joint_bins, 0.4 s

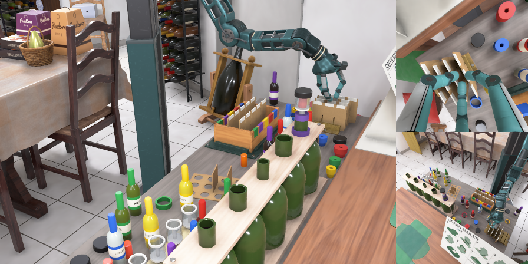R joints 28 25 73 24 -49 140, 590 -235 136, 23 -13 -96, -97 -3 -23, 15, tips 0 -16 152, 14 8 153, -14 8 152. Torso joints 721. Base. Camera 181 -1754 751, -5 89 -44, 100 4 -4

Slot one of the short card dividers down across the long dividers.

128 128 111 135 143 118 26 128 128 128 128 128 128 128 128 128 128 128 128 128
